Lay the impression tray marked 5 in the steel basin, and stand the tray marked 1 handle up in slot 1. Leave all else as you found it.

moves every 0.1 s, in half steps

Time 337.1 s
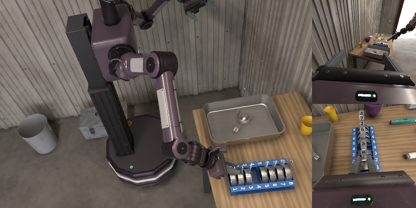C548 R540758387574567504506500400020e479667442 L532713579550507414413509451110e442756649

hold
hold
hold
hold
R494494502
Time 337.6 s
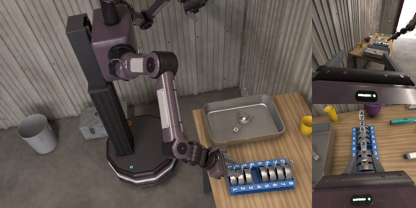C548 R540758387574567504506500400044e479667442 L532713579550507414413509451110e442756649

R490486500
R482472500
R472458502
R464444500e476464508
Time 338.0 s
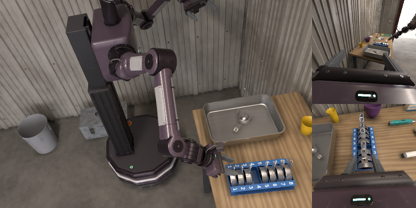C548 R536753386574567504506500400044e478664443 L532713579550507414413509451110e442756649

R458436500e460454506
R456430500e464458512
R458430500e474466516
R466440500e480472514
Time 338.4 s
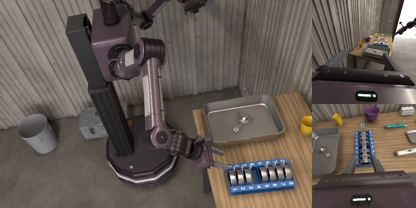C548 R527738386574567504506500400044e470654446 L532713579550507413413509451110e442756649

R476460500e480480506
R486478500e484488502
hold
hold
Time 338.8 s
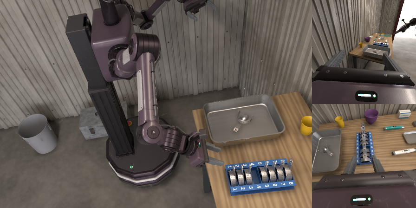C548 R524732386574567504506500400044e467651447 L532713579550507414413509451110e442756649

R498498502
hold
hold
hold
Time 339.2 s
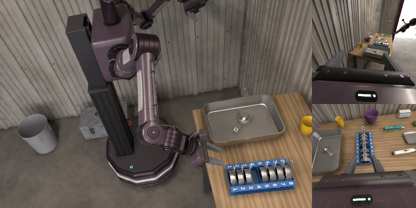C548 R524732386574567504506500400044e467651447 L532713579550507414413509451110e442756649

hold
hold
hold
hold
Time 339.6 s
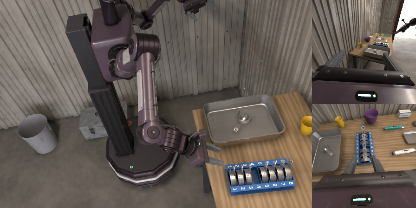C548 R524732386574567504506500400044e467651447 L532713579550507414413509451110e442756649

done
